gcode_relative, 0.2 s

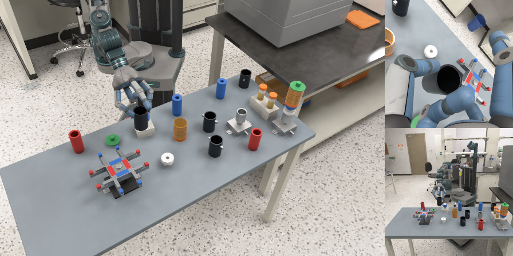R 561 180 217, 50 54 -67, 73 -68 0, 47, tips 0 -33 158, 93 0 158, 0 33 157, 24 0 98. Base. Camera 1386 514 1055, -68 -11 -73, -21 98 4

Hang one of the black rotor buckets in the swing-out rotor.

G91 G1 X38.0 Y-25.5 Z-1.8 A0.0 B-0.1 C0.9 S31.9
